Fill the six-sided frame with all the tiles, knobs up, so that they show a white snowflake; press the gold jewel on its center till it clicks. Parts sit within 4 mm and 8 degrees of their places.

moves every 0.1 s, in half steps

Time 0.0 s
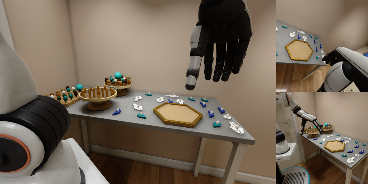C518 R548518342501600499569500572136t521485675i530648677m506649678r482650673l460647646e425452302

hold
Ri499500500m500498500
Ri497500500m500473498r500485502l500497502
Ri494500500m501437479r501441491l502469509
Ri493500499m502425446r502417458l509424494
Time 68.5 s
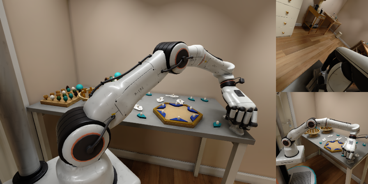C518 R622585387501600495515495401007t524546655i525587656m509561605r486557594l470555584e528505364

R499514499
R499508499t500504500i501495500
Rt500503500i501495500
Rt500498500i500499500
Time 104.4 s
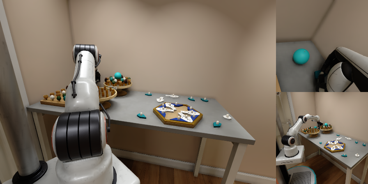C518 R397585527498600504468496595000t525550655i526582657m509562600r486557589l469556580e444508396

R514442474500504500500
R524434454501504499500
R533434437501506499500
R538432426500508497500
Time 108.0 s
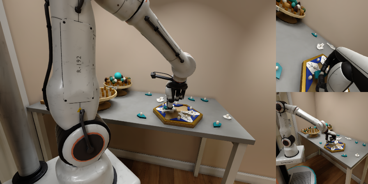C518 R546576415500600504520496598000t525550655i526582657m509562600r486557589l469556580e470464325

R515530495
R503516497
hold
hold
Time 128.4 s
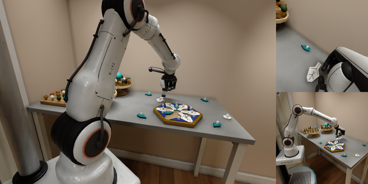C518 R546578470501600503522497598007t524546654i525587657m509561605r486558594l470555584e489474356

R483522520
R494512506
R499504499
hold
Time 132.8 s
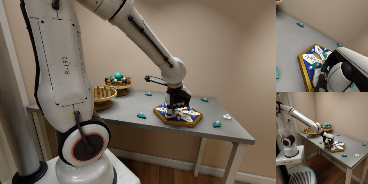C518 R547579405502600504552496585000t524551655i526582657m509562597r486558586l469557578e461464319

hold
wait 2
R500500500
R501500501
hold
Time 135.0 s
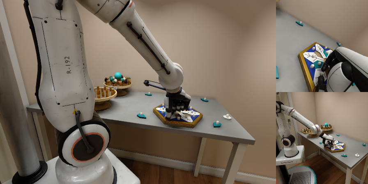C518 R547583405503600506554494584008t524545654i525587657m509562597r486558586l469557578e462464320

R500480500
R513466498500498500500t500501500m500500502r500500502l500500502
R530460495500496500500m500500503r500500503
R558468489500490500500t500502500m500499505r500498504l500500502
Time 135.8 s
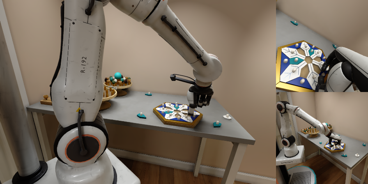C518 R573575400501600505540495591007t524546655i525587657m509561604r486557593l470556582e477464328

R611500479499482499500m500501502l500500502
R608500479499482499500l500499502
R604502481500484497500l501499501
R590510484500486497500
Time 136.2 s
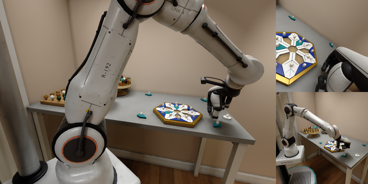C518 R597576396500600504527496596007t524546655i525587657m509562605r486557594l470555584e499471333

R569520486501490499500
R542524491501494499500
R518522495
R503512500500500497500
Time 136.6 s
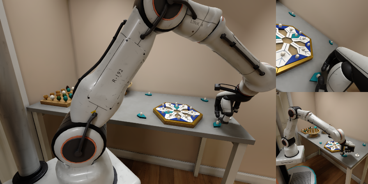C518 R605581395500600504523496597007t524546655i525587657m509562605r486557594l470555584e510477334

hold
hold
hold
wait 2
R496498499
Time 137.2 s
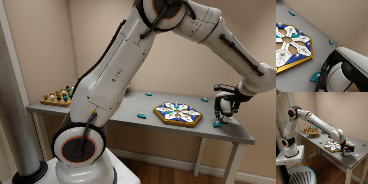C518 R605581395501600504523496597007t524546655i525587657m509562605r486557594l470555584e510477334

hold
hold
hold
R499506499
R497516497
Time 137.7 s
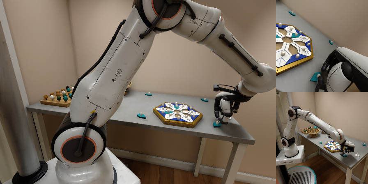C518 R605582395501600504523496597007t524546655i525587657m509562605r486557594l470555584e510477334

R496524499
R497524500t500503500i500497500
R499518499t500505500i501494500
R499512499
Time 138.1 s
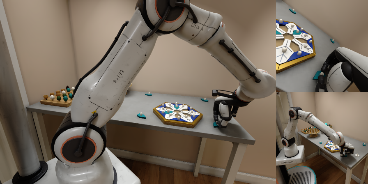C518 R605587395501600504523496597003t524549655i525585657m509562605r486557594l470555584e512478335

R499506499t500503500i501494500
Rt500498499i500499499
Rt500499499i500499499m500500498r499500498l500500499
Rt500500499m500500497r499500497l500501498
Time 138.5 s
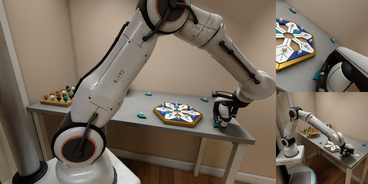C518 R605588395501600504523496597001t524549654i526581656m509562605r486557593l470555584e512478335

Rt500502500i500498500m500500496r500500496l500501497
hold
hold
hold
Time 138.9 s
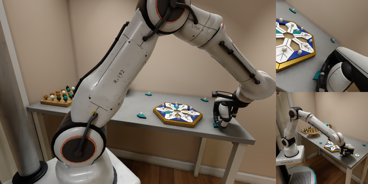C518 R605588395501600504523496597000t524550654i526581657m509562601r486557590l470556581e512478335

R499492499
R499482499
R497464500
R493450504500502500500
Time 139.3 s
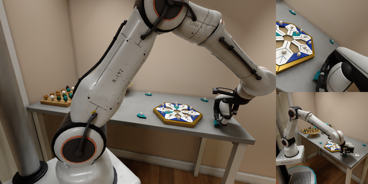C518 R604583395501600504523496597000t524550655i526581657m509562601r486557590l470556581e511477334

R481440517500506500500
R465440533500512500500
R446460551500516500500
R432480562500520500500
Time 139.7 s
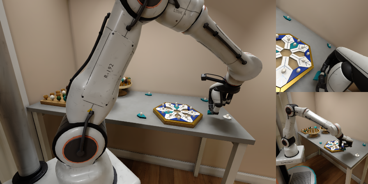C518 R596573403501600504533496594000t524550655i526581657m509562601r486557589l470556581e501472334

R425492570497522500500
R427496571500522500500
R428500569500522500500
R432506562500522500500
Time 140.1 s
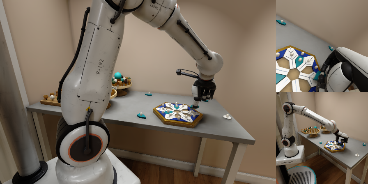C518 R580573419502600503549496587000t524550655i526581657m509562601r486557589l470556581e488468335

R446516551500518500500
R463526533501512499500
R482528516
R493522504
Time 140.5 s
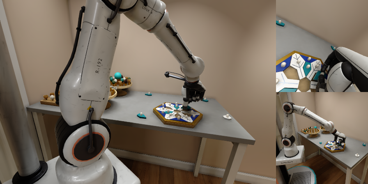C518 R574578425503600503555496583000t524550655i526581657m509562601r486557589l470556581e485467337

R499512499501500501500
hold
hold
hold
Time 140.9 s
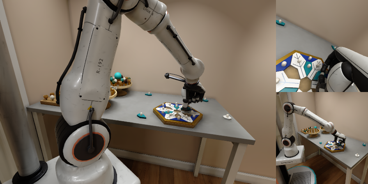C518 R574579425502600504555496583000t524550655i526581657m509562601r486557589l470556581e485467337

R501502499501500499500
R503506497504500498500
R500510497504500498500
R500510497
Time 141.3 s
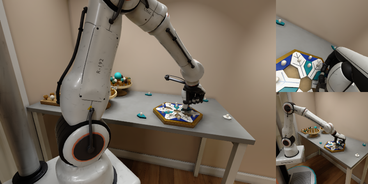C518 R574581425503600506555494583000t524550655i526581657m509562601r486557589l470556581e486467337

R500510497
R500510497t501501500i500499500m500500499
R499508499t500501500i500499500
Rt500499500i500501500m500500501
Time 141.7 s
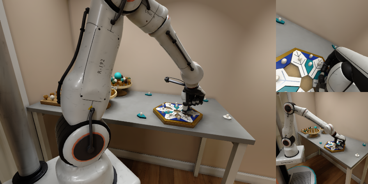C518 R574583425503600506555494583001t524549655i526581657m509562600r486557589l470556581e487468338

R499500499m500500501
R499500499500498500500t500498500i500502500
Rt500497500i500503500
Rt500495500i499504500
Rt500495500i499504500
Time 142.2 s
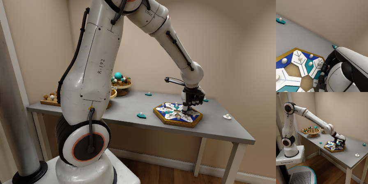C518 R574583425503600505554494584005t524547654i526584657m509562601r486557589l470556581e487468338

Ri500502500
R500500497t500497501
hold
hold
Rt500499501
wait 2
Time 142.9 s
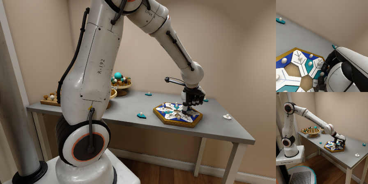C518 R574583425503600505554494584009t524544654i526586657m509562601r486557589l470556581e487468338

R500492500
R501480499
R513464495t499501501i499501500r500500501l500500501
R530458492t500503500m500500502r500500502l500499502
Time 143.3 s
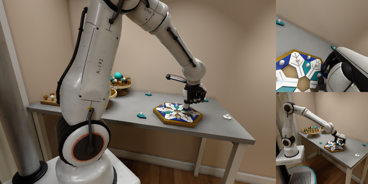C518 R576578424503600506554493584009t524544655i525587657m509562601r486557590l469556581e486467337

R558468489500502500500m500500503r500500503l500500502
R583484483m500500503r500500503l501500502
R599494478499502501500m500500502l501500502
R606496476
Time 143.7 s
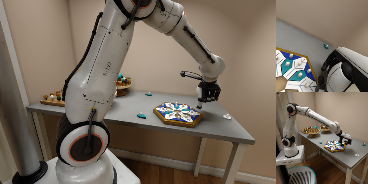C518 R594575421502600504556495583007t524546655i525588657m509562604r486557593l470556584e495470340

R604498478499502499500
R607498478m499500501
R604498478500502500500
R601500478
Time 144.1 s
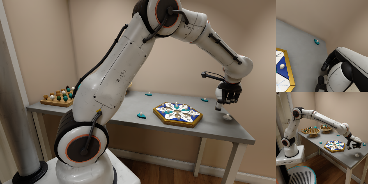C518 R618576416501600503556497583007t524546655i525588657m509561605r486557594l470556584e511479343

R584510481500502497500
R563520486
R535524492500502497500
R514522497
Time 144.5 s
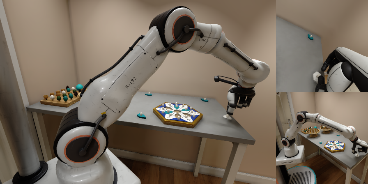C518 R630580413501600503557497582007t524546655i525588657m509561605r486557594l470556584e521487344

R503512500
hold
hold
hold
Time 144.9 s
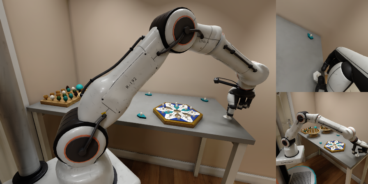C518 R630581414502600503557496582007t524546655i525588657m509561605r486557594l470556584e522488345

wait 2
R497498500
hold
R497496500
Ri501499500
R497498500
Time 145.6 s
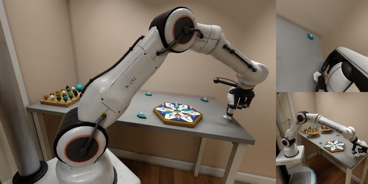C518 R630581414502600503557496582007t524546655i525587657m508561605r486557594l470556584e522487345

R497500500i500499500
R497508500
R497516500i499500499
R499522499
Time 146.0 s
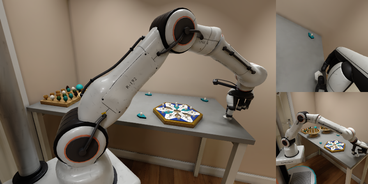C518 R630584414502600503557496582007t524546655i525587657m508561605r486557594l470556584e522488345

R499522499t500503500i500496500
R499518499t500505500i500495500
R499510499i501495500
R499504499t500504500i501494500
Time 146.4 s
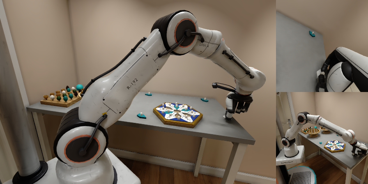C518 R630588414502600503557496582000t524551655i526583657m508561605r486557594l470556584e523489345

Rt500503500i501495500
Rt500499499i500499499
Rm500501498r500500498l500500498
Rm500501497r500500497l500500497
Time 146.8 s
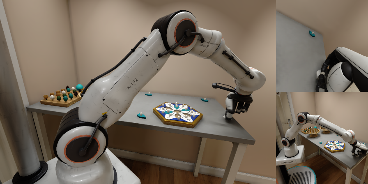C518 R630588414502600503557496582000t524550654i526581656m509562604r486557592l470556583e523489345

Rt501502500i500498500m500500496r500501496
Rl500500498
hold
hold
R499492499
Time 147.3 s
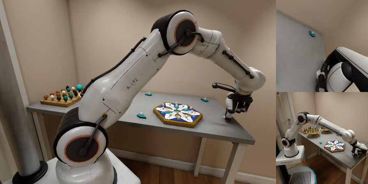C518 R630588414502600503557496582000t525551655i526581657m509562601r486558589l469556581e523489345

R497480500
R494462500
R484450502
R462448502500502500500
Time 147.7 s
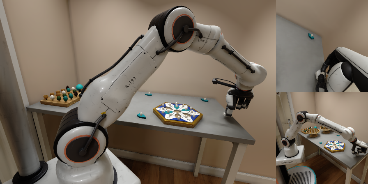C518 R628581414502600503557496582000t525551655i526581657m509562601r486558589l469556581e520486344

R436452506500504500500
R415462508500506500500
R401474511500506500500
R397486509499506501500
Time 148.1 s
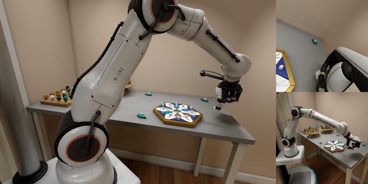C518 R612573416503600504561495579000t525551655i526581657m509562601r486558589l469556581e505475341

R396492511499504501500
R397498509499504501500
R394500509499506501500
R395500508500506503500
